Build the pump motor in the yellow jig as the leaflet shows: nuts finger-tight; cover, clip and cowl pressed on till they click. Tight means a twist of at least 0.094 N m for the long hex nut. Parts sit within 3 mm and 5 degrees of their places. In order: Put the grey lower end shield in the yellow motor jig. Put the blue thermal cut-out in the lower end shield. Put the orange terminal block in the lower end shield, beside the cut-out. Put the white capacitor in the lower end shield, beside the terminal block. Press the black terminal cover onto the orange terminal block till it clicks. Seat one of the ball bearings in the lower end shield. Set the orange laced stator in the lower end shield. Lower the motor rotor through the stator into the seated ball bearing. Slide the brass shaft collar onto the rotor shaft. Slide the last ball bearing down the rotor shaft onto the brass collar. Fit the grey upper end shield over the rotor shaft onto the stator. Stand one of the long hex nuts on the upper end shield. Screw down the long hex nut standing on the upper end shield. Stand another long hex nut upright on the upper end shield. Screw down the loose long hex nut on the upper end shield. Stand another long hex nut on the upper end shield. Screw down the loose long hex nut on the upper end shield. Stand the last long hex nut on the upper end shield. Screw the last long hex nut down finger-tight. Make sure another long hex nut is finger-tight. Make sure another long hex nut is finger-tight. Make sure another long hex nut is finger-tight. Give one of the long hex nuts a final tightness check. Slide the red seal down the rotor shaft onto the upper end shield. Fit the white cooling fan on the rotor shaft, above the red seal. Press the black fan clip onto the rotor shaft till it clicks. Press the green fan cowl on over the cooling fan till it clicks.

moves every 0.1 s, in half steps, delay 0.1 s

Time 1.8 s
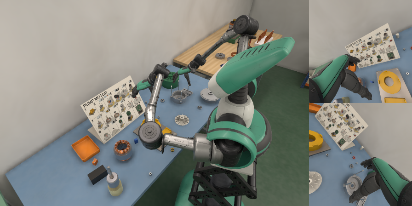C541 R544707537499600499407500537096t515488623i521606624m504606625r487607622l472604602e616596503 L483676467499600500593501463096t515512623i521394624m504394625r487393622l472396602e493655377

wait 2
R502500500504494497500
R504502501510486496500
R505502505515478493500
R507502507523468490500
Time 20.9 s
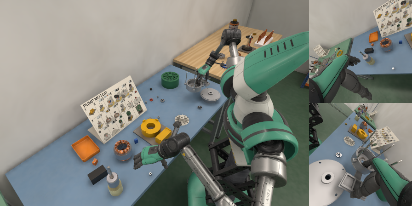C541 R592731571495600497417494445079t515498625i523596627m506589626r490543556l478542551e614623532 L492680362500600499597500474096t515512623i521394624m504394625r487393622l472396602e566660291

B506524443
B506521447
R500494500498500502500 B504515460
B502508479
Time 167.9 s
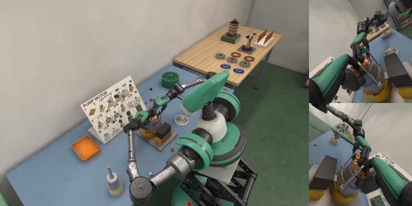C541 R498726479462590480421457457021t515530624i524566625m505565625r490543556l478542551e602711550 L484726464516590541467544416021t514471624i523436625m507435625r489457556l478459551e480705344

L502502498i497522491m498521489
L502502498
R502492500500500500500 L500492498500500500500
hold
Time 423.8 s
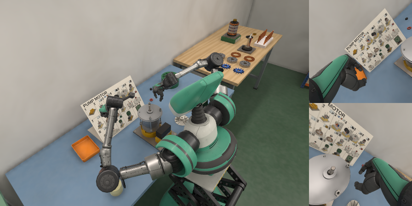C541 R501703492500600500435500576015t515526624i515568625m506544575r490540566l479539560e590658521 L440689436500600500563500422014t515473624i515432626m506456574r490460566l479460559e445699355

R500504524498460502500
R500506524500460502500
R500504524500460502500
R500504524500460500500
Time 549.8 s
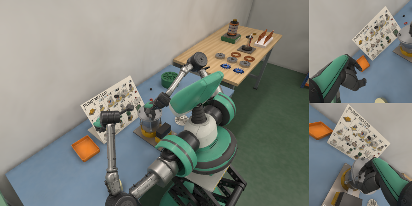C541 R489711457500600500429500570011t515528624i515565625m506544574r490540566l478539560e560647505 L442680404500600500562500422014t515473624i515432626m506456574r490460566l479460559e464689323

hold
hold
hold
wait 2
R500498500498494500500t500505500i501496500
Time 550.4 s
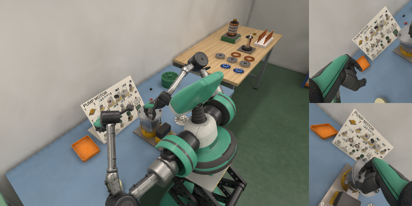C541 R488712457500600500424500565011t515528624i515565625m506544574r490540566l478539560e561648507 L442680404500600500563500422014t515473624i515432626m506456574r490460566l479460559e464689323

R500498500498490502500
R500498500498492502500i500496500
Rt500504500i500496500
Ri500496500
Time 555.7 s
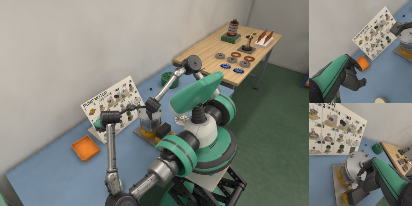C541 R488712457499600500491500600001t507535623i517557625m506545562r490543556l478542551e548644491 L442680404500600500563500422014t515473624i515432626m506456574r490460566l479460559e464689323

Rt501498500i499502500
Rt503493501i499506500m500500502r500499502l500499501
R500498500t506492501i499510500m500500504r500498504l500499504
Ri499510500m500498508l500499503
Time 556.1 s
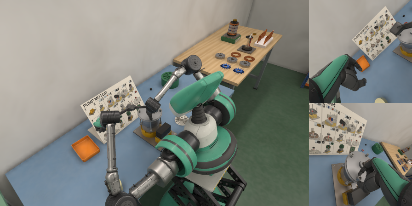C541 R488712457499600500492500600008t509530623i516562625m506545563r490542557l478541551e548644491 L442680404500600500563500422014t515473624i515432626m506456574r490460566l479460559e464689323

Rt504497500i499504500m500499504r500499506l501498505
Rt502500500i499499500m500498505l501500503
Rm500499504r500500504l500500503
Rt501500501l500500502
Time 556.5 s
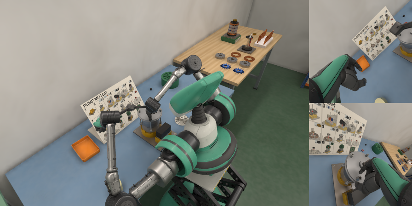C541 R488712457499600500492500600015t514526624i515568625m507543570r490541563l478540557e548644491 L442680404500600500563500422014t515473624i515432626m506456574r490460566l479460559e464689323

Rr500500502
Rm500501502r500500502l501500501
Rl501500501
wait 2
R504480499500500498500l500499501
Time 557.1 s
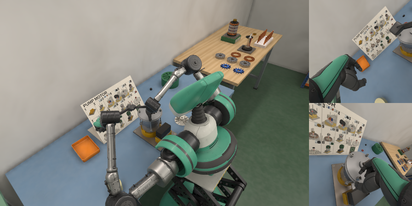C541 R488711457499600500492500600014t514526625i515567625m507543574r490541566l479540559e548644491 L442680404500600500563500422014t515473624i515432626m506456574r490460566l479460559e464689323

R504456501
R504430501
R505418503500504500500
R514426512500514500500
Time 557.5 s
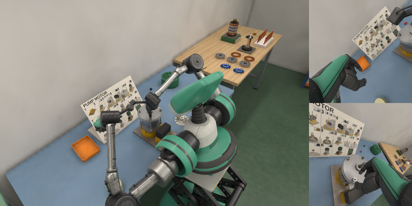C541 R489701458500600500492500600014t514526625i515567625m507543574r490541566l478539560e551642491 L442680404500600500562500422014t515473624i515432626m506456574r490460566l479460559e464689323

R524446524500526500500
R532476533500534500500
R534498537500538498500e520494509
R534510537500538498500e518496511
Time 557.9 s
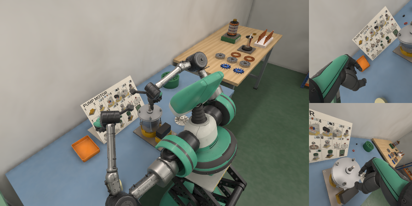C541 R493693463499600500511500599014t514526625i515567625m507543574r490541566l478539560e555639492 L442680404500600500562500422014t515473624i515432626m506456574r490460566l479460559e464689323

R534512537500538498500e519500515
R534514537500538500500e517502518
R534518537500538498500e517504519
R532532533500534498500
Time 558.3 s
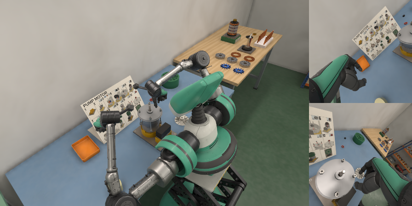C541 R500695470500600500537501593014t514526625i515567625m507543574r490541566l478539560e559639495 L442680404500600500563500422014t515473624i515432626m506456574r490460566l479460559e464689324

R527548526500528498500
R515548516500518500500
R505540507
R502522502
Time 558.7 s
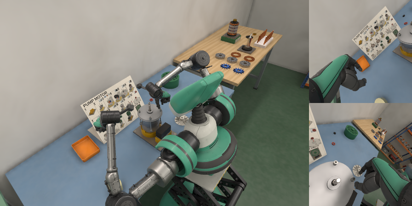C541 R505704475500600499553501585014t514526625i515567625m507543574r490541566l478539560e561641499 L442680404500600500563500422014t515473624i515432626m506456574r490460566l479460559e464689323

R502508500
hold
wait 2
R498512498t501503499
R496524499t501508498i501494499m500500499r500500499l501501499
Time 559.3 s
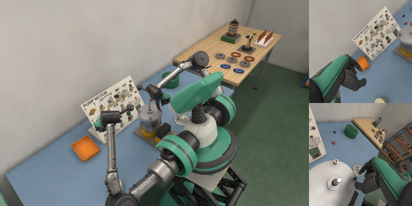C541 R505706475500600499552501585014t514526625i515567625m507543574r490541566l478539560e560642500 L442680404500600500562500422014t515473624i515432626m506456574r490460566l479460559e464689323

R496528499502502500500t500502500i500499500m499500500r500499500l501500500
R496524499t501507499i501494499m500500499r500500499l500500499
R500514498t500497501i500502501m500500501r500500501l500500501
hold
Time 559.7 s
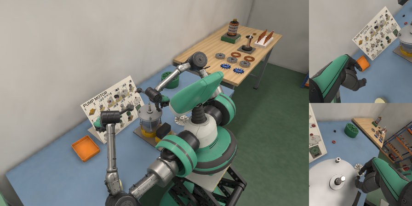C541 R504711475500600500553500585008t515531624i515564625m506543573r490540566l479539559e558643500 L442680404500600500563500422014t515473624i515432626m506456574r490460566l479460559e464689323

R500500500
R500500500
hold
hold
hold
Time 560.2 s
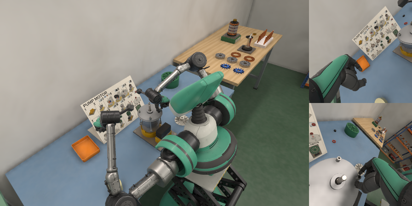C541 R504712475500600500553500585011t515528624i516566626m507543574r490541566l479539560e557644500 L442680404500600500563500422014t515473624i515432626m506456574r490460566l479460559e464689323

Rt500505500i500495500
hold
Rt500505500i500494500
Rt500504500i501494500
Rt500504500i501494500
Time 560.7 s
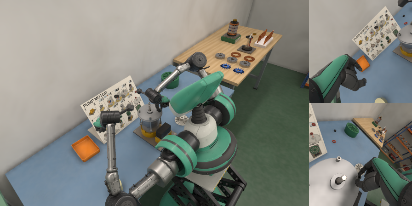C541 R504712475500600500553500585004t515533624i516561626m506543574r490541566l479539560e557644500 L442680404500600500563500422014t515473624i515432626m506456574r490460566l479460559e464689323

Rt500504500i500499500
Rt500508497i501490496r500500499l500500499
Rt502524490i504474488m500500497r500500497l500500497
Rt505537479i508461477l501500497
Rt506540477i509459474m500500497r500500497
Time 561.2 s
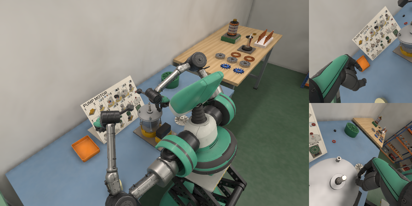C541 R504712475500600500553500585000t515536624i517558626m507543573r490541565l478539558e557644500 L442680404500600500563500422014t515473624i515432626m506456574r490460566l479460559e464689323

Rt506540477m500500497r500500497l501501497
Rm500500497
Rm500500497r500500497
Rm500500497r500500497l500500498
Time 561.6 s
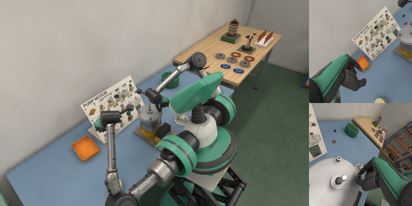C541 R504712475500600500553500585000t515537624i516558625m507544569r490541561l479540555e557644500 L442680404500600500563500422014t515473624i515432626m506456574r490460566l479460559e464689323

hold
R500498500500506500500m500500497r500501497l500500498e501494496
R500498500500518500500e497496492
R500498500500526500500m500500497r500501498l500501498
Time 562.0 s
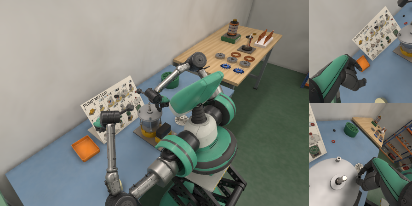C541 R504712475500600500556500583000t515537624i516558625m507544566r490541558l479540553e557643499 L442680404500600500563500422014t515473624i515432626m506456574r490460566l479460559e464689323

R500498500498528500500
R502498500498530500500
R502498500500530500500m500501499r500501499l500501499
R502498498500530500500
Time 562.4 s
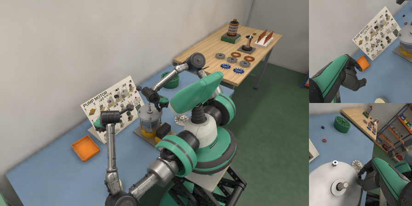C541 R504712475500600500572500570000t512537623i516558625m507544564r490541557l478541551e556644498 L442680404500600500563500422014t515473624i515432626m506456574r490460566l479460559e464689324

R502498498500528500500
R502498498500522500500t512539478r499501500
R504498497500512500500
hold
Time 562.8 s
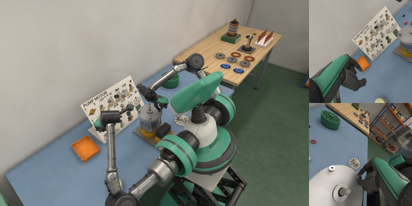C541 R504712475500600500583499556000t510538623i517557625m507545563r490543556l478542551e554644498 L442680404500600500562500422014t515473624i515432626m506456574r490460566l479460559e464689324

Rt514539477
hold
R502498498498506500500
R502498498498518500500t515539477e499496496
R502498498500526500500
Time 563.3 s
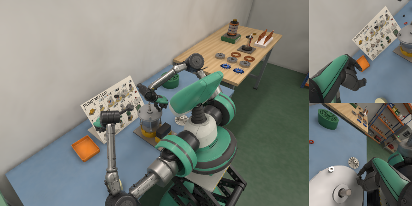C541 R504712475500600500585500553000t510537623i517557625m507545563r489543556l478542551e554645498 L442680404500600500563500422014t515473624i515432626m506456574r490460566l479460559e464689324

R501498496500528500500
R501498496498530500500t517539476i508461475
R501498496498530500500
R501496496500530500500
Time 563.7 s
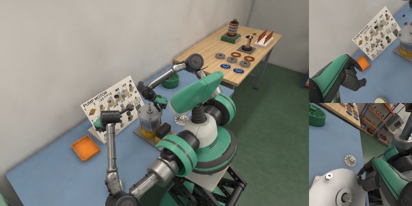C541 R504712475500600500594500535000t508538623i517557625m507545563r489543556l478542551e553644498 L442680404500600500563500422014t515473624i515432626m506456574r490460566l479460559e464689323

R503496495500530500500t520539477
R503496495498524500500
Rt522540476i508462476
R501496494
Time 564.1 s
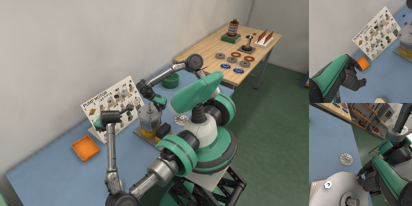C541 R504712476501600500598499518000t506538622i518555625m507545563r489543556l478542551e553645498 L442680405500600500563500422014t515473624i515432626m506456574r490460566l479460559e464689323

Rt524540475
hold
R501496494500506502500
R501496494500514502500
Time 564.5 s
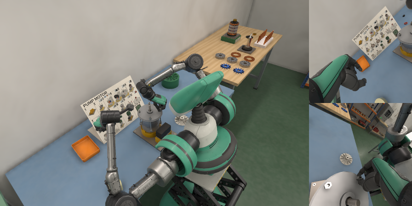C541 R504712476501600500598499517000t506538623i518556625m507545563r489543556l478542551e553645498 L442680404500600500562500422014t515473624i515432626m506456574r490460566l479460559e464689323

R501496494498522500500e504496497
R501498494498524500500
R501496494498524500500
R501496494498524502500e503514520
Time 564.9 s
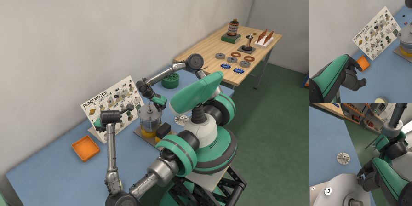C541 R504712476501600500600499503000t506538622i518555625m507545563r489543556l478542551e554645498 L442680405500600500562500422014t515473624i515432626m506456574r490460566l479460559e464689323

R499498494498520502500
hold
R499496494500504500500
hold
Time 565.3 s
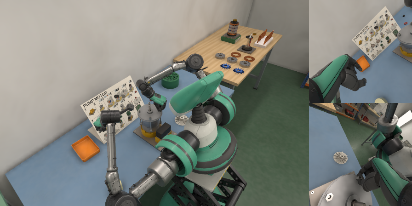C541 R504712476500600500600500493000t506538622i518555625m507545563r489543556l478542551e554647501 L442680405500600500563500422014t515473624i515432626m506456574r490460566l479460559e464689323

hold
R499496494498508502500
R499496494498516502500
R499496494498520500500
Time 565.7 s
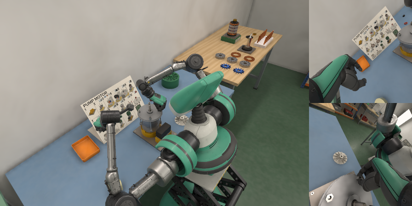C541 R504712476500600500599500490000t506538622i518556625m507545563r489543556l478542551e554647501 L442680404500600500563500422014t515473624i515432626m506456574r490460566l479460559e464689323

R499496494500518500500
hold
R499496492498506502500
hold
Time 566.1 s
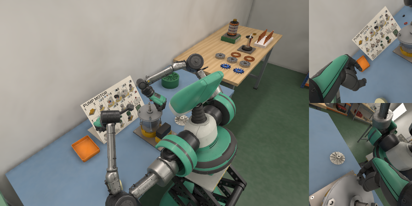C541 R504712476501600501598499481000t505538622i518555625m507545563r489543556l478542551e555647501 L442680404500600500563500422014t515473624i515432626m506456574r490460566l479460559e464689323

hold
R500498498500500500500
hold
Rt525540475i508465477
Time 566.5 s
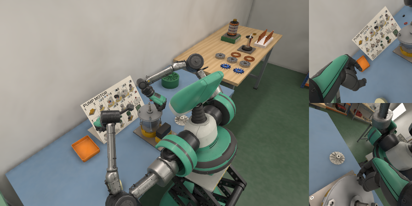C541 R504712476501600500598499480000t505538622i518554624m507545563r489543556l478542551e555647502 L442680404500600500563500422014t515473624i515432626m506456574r490460566l479460559e464689323

hold
R500500500500500500500
hold
hold
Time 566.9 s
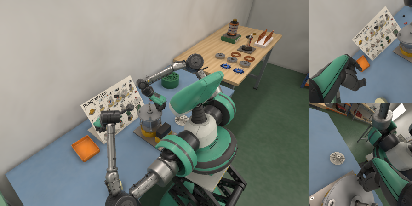C541 R505712476502600501598498480000t504538622i517554624m507545563r489543556l478542551e555647502 L442680404500600500563500422014t515473624i515432626m506456574r490460566l479460559e464689323

hold
Rt524540477i507466479
Rt513520493i502483492
Rt500499500i500501500
hold
Rt499498500i497502500
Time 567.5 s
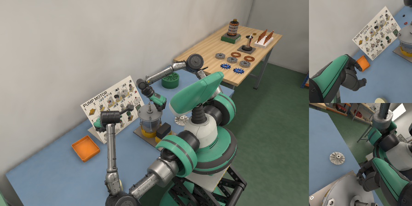C541 R504712476501600501598499480000t504538622i521554625m507545563r489543556l478542551e555647502 L442680404500600500563500422014t515473624i515432626m506456574r490460566l479460559e464689323

Rt501498500i499501500
Rt502497500i499503500
Rt507490501i498511500m500499505r500500503l500499501
Rt511489502i497513500m500500506r500500504l501498505
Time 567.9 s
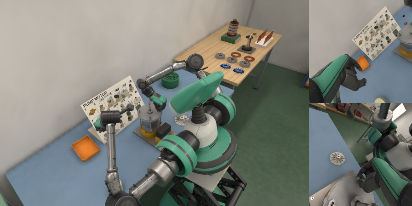C541 R504712476501600500598499480002t503534622i518557625m507545563r489543556l478542551e555647502 L442680404500600500563500422014t515473624i515432626m506456574r490460566l479460559e464689323

Rt509493502r500499503l501499504
Rt506498501i499502500m500500502r501498506l501499506
Rt502501500m499500502
Rr500500503l500499504
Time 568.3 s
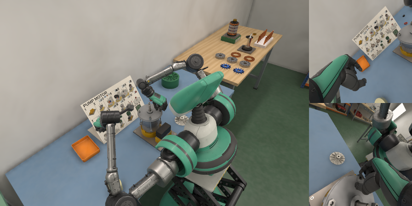C541 R504712476501600500598499480017t514525624i515570625m507544569r490542561l478540555e555647502 L442680404500600500563500422014t515473624i515432626m506456574r490460566l479460559e464689323

Rt501501500m500500502r500500502l500500502
Rm500500502l500500501
Rm500500502
Rm500500502r500499501
Rm500500502
Rm500500502
Rm500500502
hold
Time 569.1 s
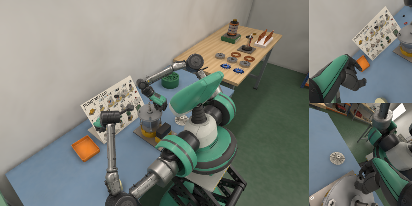C541 R504712476501600500598499480015t515526624i515568625m506544574r490540566l478539559e555647502 L442680404500600500563500422014t515473624i515432626m506456574r490460566l479460559e464689323

hold
R500488498498500502500
R499470494
R499452494498502502500
R499442496
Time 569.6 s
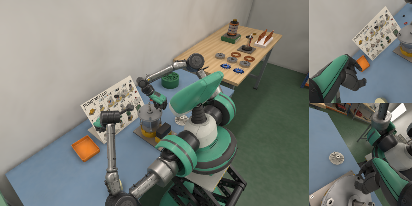C541 R504708475500600500598500480015t515526624i515568625m506544574r490540566l478539559e556646502 L442680404500600500563500422014t515473624i515432626m506456574r490460566l479460559e464689323

R500438498
R500438500e507480483
R502446500e509472470
R502456500e510460452
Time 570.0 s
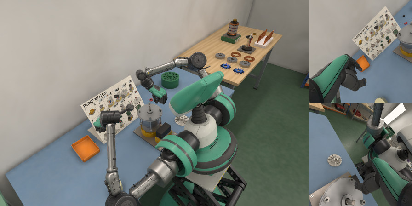C541 R504696475500600499598500479015t515526624i515568625m506544574r490540566l478539559e557643499 L442680404500600500563500422014t515473624i515432626m506456574r490460566l479460559e464689323

R500472500e509466454
R500486500e504480473
hold
hold
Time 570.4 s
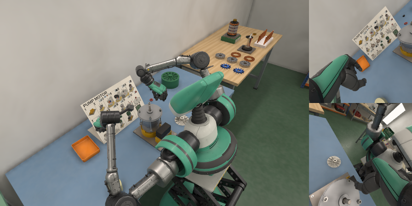C541 R504691475500600499598500479015t515526624i515568625m506544574r490540566l478539559e559637492 L442680404500600500563500422014t515473624i515432626m506456574r490460566l479460559e464689323

hold
hold
hold
Rt500495501i500506502m499500505
Rt500483502i500518502m499506525
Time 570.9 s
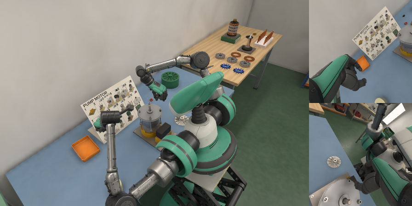C541 R504691475500600499598500479015t515526624i515568625m506544574r490540566l478539559e559637492 L442680404500600500563500422014t515473624i515432626m506456574r490460566l479460559e464689323

Rt500471501i503529501m498531545
Rt500468498i506530498m502557544
Rt500477497i503517498m503550527
Ri503509497m499534506
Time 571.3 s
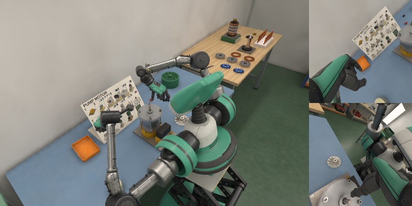C541 R504691475500600499598500479082t515495625i520601626m506583624r490540566l478539559e559637492 L442680404500600500563500422014t515473624i515432626m506456574r490460566l479460559e464689323

Ri503503499m500515499
hold
hold
hold
